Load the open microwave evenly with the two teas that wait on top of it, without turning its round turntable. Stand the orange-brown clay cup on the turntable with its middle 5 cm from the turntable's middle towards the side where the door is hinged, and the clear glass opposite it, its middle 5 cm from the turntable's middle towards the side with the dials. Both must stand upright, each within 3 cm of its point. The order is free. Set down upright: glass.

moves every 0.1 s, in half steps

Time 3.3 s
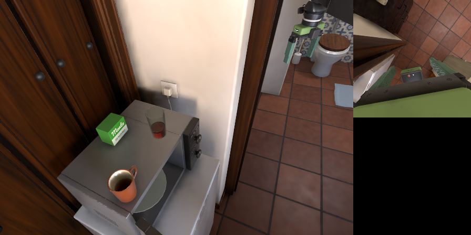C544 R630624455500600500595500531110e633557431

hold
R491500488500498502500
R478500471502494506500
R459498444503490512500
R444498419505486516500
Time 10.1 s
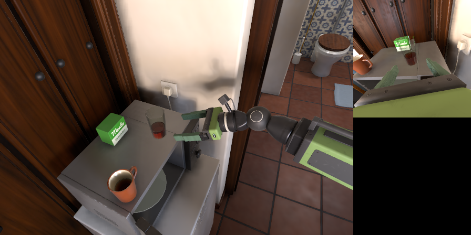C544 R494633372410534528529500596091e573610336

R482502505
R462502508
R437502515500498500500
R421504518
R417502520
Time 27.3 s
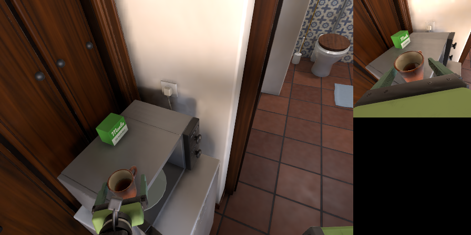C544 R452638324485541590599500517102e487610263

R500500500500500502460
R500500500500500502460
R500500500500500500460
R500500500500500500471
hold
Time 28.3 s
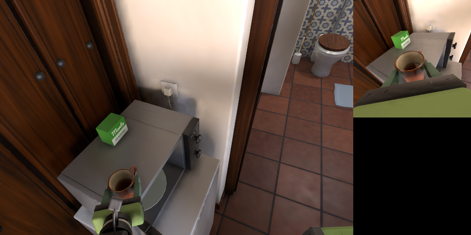C544 R452637324484540590598500517067e487610263

R518474503512492501500
R536476508510486503500
R563482513508476502500
R581490516504468502500
R595496517502462500500
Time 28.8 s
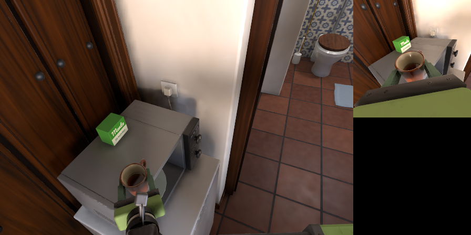C544 R463633326470534589595500532067e504610265

R599498517500460500500
R595500517500462500500
R587500514500466500500
R569500513500474500500
R550500507500480500500
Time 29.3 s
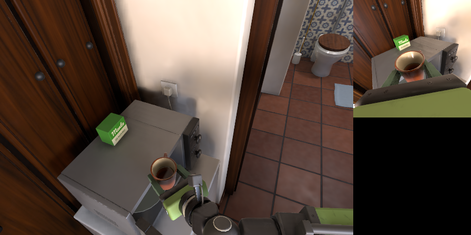C544 R481633329448534578583500556067e539610274

R528500505
hold
hold
hold
hold
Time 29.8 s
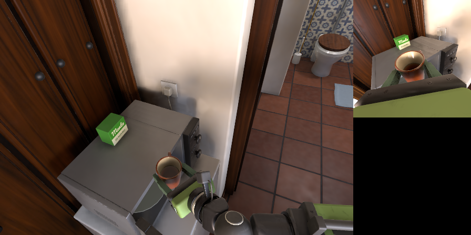C544 R483633329445534576581500558067e545610275

R500504500e502508500
R500514500e502516500
R500526500e502530500
R500540500e502540502
R500552500e502548502
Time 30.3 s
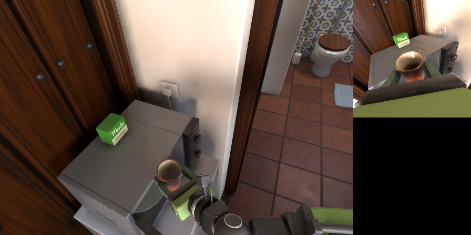C544 R483638329445534576581500558067e545614275

R500562500e500554502
R500566500e500556502
R502564500e500556502
R502564500e502556502
R502560500e502556502
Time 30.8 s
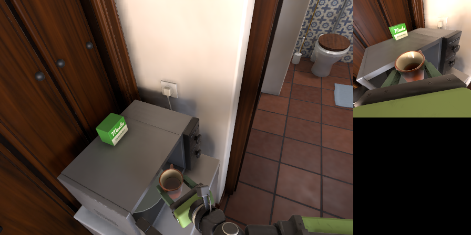C544 R484652329446536576581500558067e545626276

R500560500e500556502
R500562500e500556502
R500560500e500556502
R500560500e500556502
R500558500e502556502
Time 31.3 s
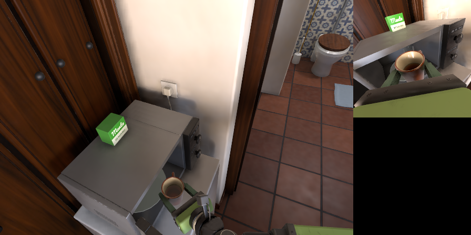C544 R483664329446536576581500558067e545639276

R500560500e502556502
R500560500e502556502
R500560500e502556502
R500558500e502556502
R500560500e502556502
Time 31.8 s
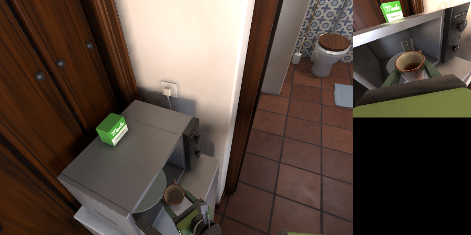C544 R483675329446535576581500558067e545651276

R500560500e502556502
R502556500e502556500
R502548500e504556500
R502534500e504544498
R500520500e502528500
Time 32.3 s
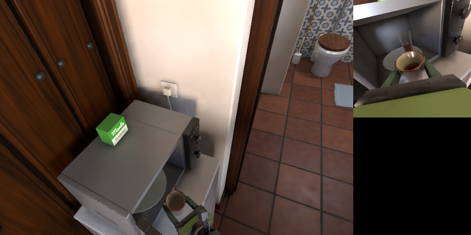C544 R484687329445534576581500558067e545663275

Re500510500
hold
hold
R478498507500492500500
R453500512500486500500
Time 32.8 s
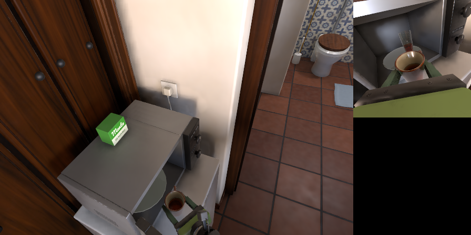C544 R482687330444534575580500560067e545664276

R419500522500476500500
R397500527500470500500
R384498534500464500500
R380498538500464502500
R380498542500466502500
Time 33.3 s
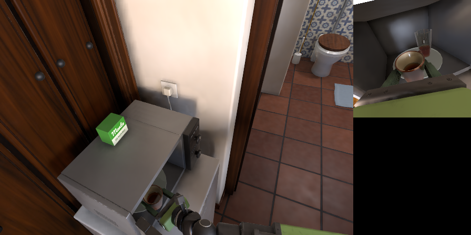C544 R459688337428535561565500576067e533665289

R382498542500470502500
R386500542500476500500
R396504539500484498500
R423514530498492494500
R455522518496496492500
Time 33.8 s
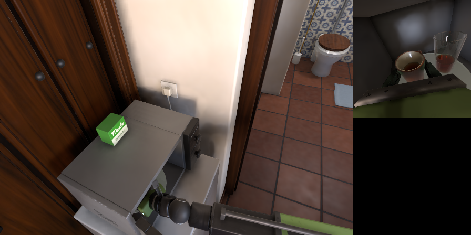C544 R437689345422537550554500584067e515665304

R482522507494498492500
R494518502496500494500
R500510500498500496500
R500506500
hold
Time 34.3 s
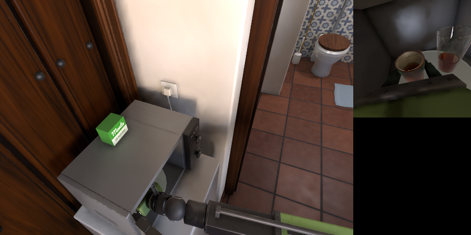C544 R436692345423541549553500585067e512664306

hold
R500502502500500500518
hold
hold
hold
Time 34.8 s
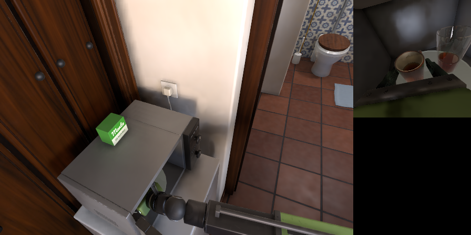C544 R436692346423541549553500585085e512664306

R502500498
R517500489
R537500476
R564500461
R584500452500502500503
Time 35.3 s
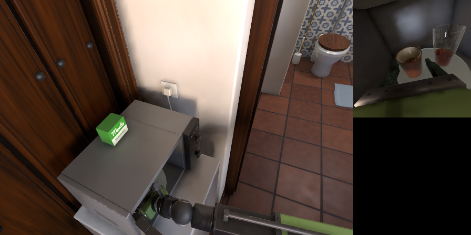C544 R443692341423541549553500585085e517665303

R602500457500506500500
R615502472500514500514
R619502486500524500500
R620502492500534500510
R612502488500540500500
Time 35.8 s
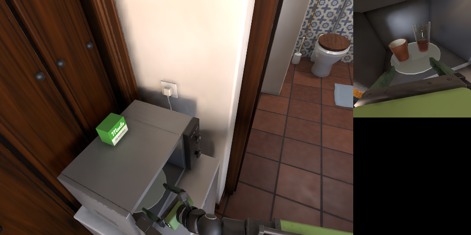C544 R468692336431541559565500576110e537665292

R605500485500544500500
R597500483500544500500
R591500487500540500500
R574500490500532500500
R554500493502524500500
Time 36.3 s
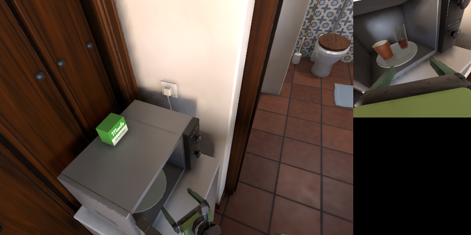C544 R487692332450541576583500555110e546665279

R530500496
hold
R502502500500502500500
hold
hold
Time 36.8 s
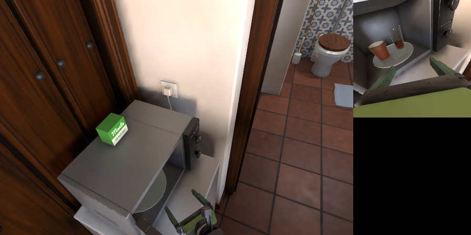C544 R490692332453541578586500551110e546665277

hold
hold
hold
hold
hold
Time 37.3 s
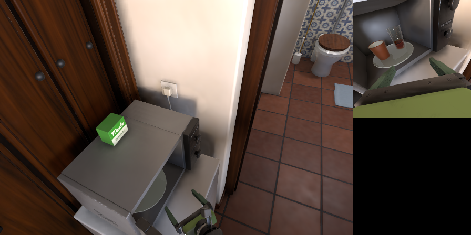C544 R490692332453541578586500551110e546665277

hold
hold
hold
hold
hold
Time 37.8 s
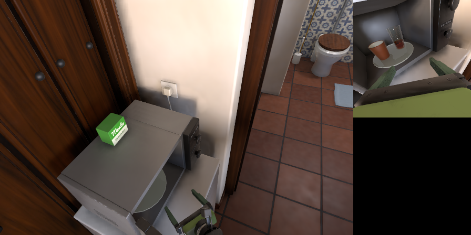C544 R490692332453541578586500551110e546665277

done
